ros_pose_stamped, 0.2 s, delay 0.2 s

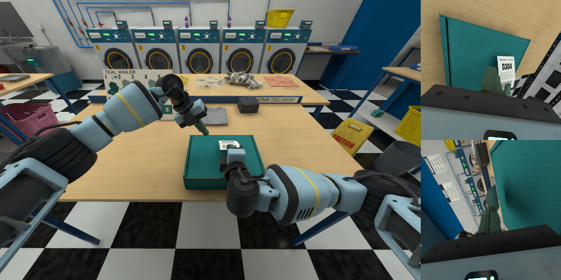R 548 -73 152, 97 0 -25, -25 1 -97, 0. L 623 19 165, 0 -52 -85, -1 -85 52, 0. Base. Head 0 42. Camera 191 0 513, 74 0 -67, 0 -100 0
right_pose: {position: {x: 0.5478, y: -0.0732, z: 0.1517}, orientation: {x: -0.555, y: 0.561, z: -0.433, w: 0.436}}
right_gripper: {position: 0.0001}
left_pose: {position: {x: 0.6232, y: 0.0187, z: 0.1655}, orientation: {x: 0.963, y: -0.003, z: -0.002, w: 0.270}}
left_gripper: {position: 0.0000}
base: {forward: 0.0000, left: 0.0000, turn_left: 0.000}
head: {pan: -0.001, tilt: 0.734}

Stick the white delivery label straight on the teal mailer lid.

right_pose: {position: {x: 0.5481, y: -0.0713, z: 0.1441}, orientation: {x: -0.554, y: 0.561, z: -0.433, w: 0.436}}
right_gripper: {position: 0.0002}
left_pose: {position: {x: 0.6231, y: 0.0082, z: 0.1629}, orientation: {x: 0.963, y: -0.003, z: -0.001, w: 0.270}}
